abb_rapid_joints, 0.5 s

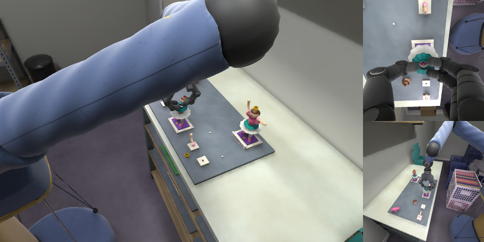R joints 120 29 -119 114 -66 18 8, 691 -105 118, -1 2 -100, -96 26 1, 16, tips 0 -21 159, 15 17 160, -15 17 160. Torso joints 600. Camera 252 -730 764, 42 59 -69, 82 -57 1
MoveAbsJ [119.9,29.1,-119.3,114.3,-65.9,18.3,7.7], vmax, fine, tool0;
g_MoveTo 15.8;
Set_thumb [0.0,-21.2,159.2];
Set_index [15.2,16.9,160.0];
Set_middle [-15.2,17.3,160.3];
Set_torso [600.2];

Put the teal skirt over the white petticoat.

MoveAbsJ [119.8,28.7,-119.5,114.6,-66.2,17.2,8.1], vmax, fine, tool0;
g_MoveTo 1.0;
Set_thumb [0.0,-15.6,156.5];
Set_index [15.2,13.7,158.3];
Set_middle [-15.2,12.3,158.2];
